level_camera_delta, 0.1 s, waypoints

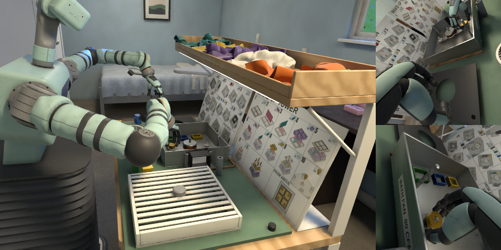R -45 474 961, 0 100 -2, 56 1 83, 33, tips 12 17 105, 18 62 106, 3 62 105. L -146 375 1271, 1 100 0, -82 0 57, 19, tips 14 -17 90, 14 -61 92, 5 -36 62. Base. Camera 521, 2 37 93, 100 -4 0

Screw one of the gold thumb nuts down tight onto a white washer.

R501499499501470501501t500499500i500500500m500500500 L500500501500500500501t499500500i501500500m500500500 B500500500
